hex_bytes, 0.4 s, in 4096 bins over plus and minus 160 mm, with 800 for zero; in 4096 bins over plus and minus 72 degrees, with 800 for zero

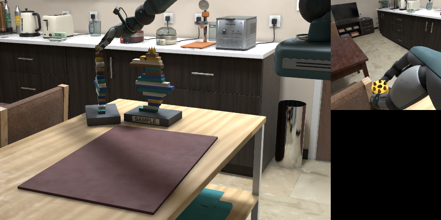R -259 233 1732, -71 69 -16, -24 -2 97, 15, tips 17 25 124, 16 65 126, 7 45 62. Base. Camera 526, 0 27 96, 100 1 0

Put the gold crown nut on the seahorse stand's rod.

81F7FA8039305195D0C237F77CA8037FE8797FE8007EA85E800800800
